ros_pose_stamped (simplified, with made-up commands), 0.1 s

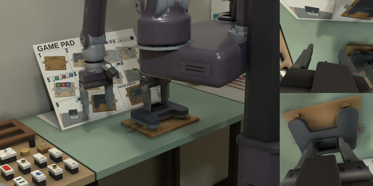R 298 -100 61, 0 0 -100, 23 97 0, 66. L 408 64 82, 0 0 -100, -36 -93 0, 72. Base. Camera -493 962 546, 60 -74 -32, -78 -62 -4
right_pose: {position: {x: 0.2978, y: -0.0998, z: 0.0607}, orientation: {x: -0.114, y: -0.993, z: 0.001, w: 0.001}}
right_gripper: {position: 0.0660}
left_pose: {position: {x: 0.4075, y: 0.0643, z: 0.0816}, orientation: {x: -0.983, y: 0.182, z: 0.001, w: 0.001}}
left_gripper: {position: 0.0718}
base: {forward: 0.0000, left: 0.0000, turn_left: 0.000}

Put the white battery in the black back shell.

right_pose: {position: {x: 0.2978, y: -0.0998, z: 0.0700}, orientation: {x: -0.114, y: -0.993, z: 0.001, w: 0.001}}
right_gripper: {position: 0.0720}
left_pose: {position: {x: 0.4077, y: 0.0642, z: 0.0814}, orientation: {x: -0.983, y: 0.182, z: 0.001, w: 0.001}}
base: {forward: 0.0001, left: 0.0000, turn_left: 0.000}
